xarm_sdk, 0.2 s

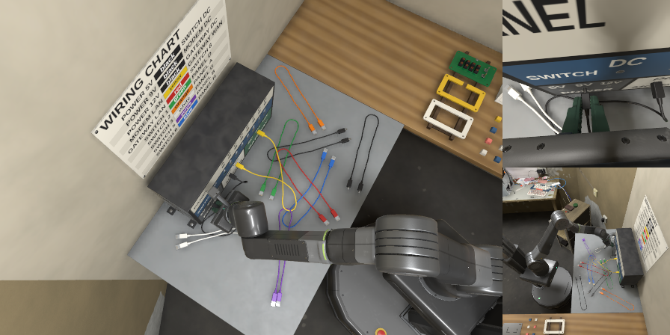R 661 374 829, 51 14 -85, 27 -96 0, 12. Base. Camera 436 434 1878, 23 -20 -95, -68 -73 -1
arm.set_servo_cartesian([661.3, 374.3, 828.9, 179.8, -31.9, 15.5])
arm.set_gripper_position(91)
base.move(0.0, 0.0, 0.0)

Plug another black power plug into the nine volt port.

arm.set_servo_cartesian([667.7, 376.3, 830.0, 179.9, -32.1, 15.5])
arm.set_gripper_position(0)
base.move(0.1, 0.0, 0.0)
